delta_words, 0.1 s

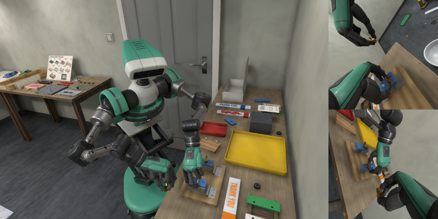R -49 577 501, 18 94 -29, 98 -13 16, 8, tips 14 31 125, 23 55 125, 6 52 125, -10 43 56, -22 42 51. L 65 644 577, 29 95 -12, 41 -1 91, 30, tips 15 -25 124, 24 -70 125, 6 -70 125, -9 -41 58, -21 -40 53. Base. Camera 711, -5 47 88, 100 10 0

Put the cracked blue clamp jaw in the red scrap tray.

R right 0 close 8t500520494i498490496m499489494r500500500l500500500 L up 16 away 1 tipaway 0 close 16t503473491i498515496m499514495r499499499l500500500 B500500500
